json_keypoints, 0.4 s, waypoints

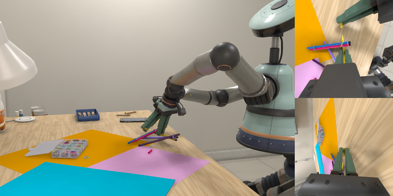R 507 279 29, 34 71 -61, -22 -57 -79, 8. L 408 323 34, 36 -15 -92, -38 -93 0, 7. Camera -229 1531 417, 49 -85 -17, -87 -50 0
{"right": {"points": [465.5, 193.8, 103.2, 509.9, 286.9, 40.2, 503.8, 271.1, 18.5]}, "left": {"points": [365.1, 340.9, 144.5, 402.7, 310.6, 33.8, 413.0, 335.7, 33.7]}}

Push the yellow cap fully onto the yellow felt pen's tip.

{"right": {"points": [442.3, 203.1, 103.2, 485.7, 294.0, 37.3, 481.3, 282.5, 21.5]}, "left": {"points": [365.2, 340.6, 144.8, 404.4, 313.8, 34.1, 412.0, 332.3, 34.1]}}
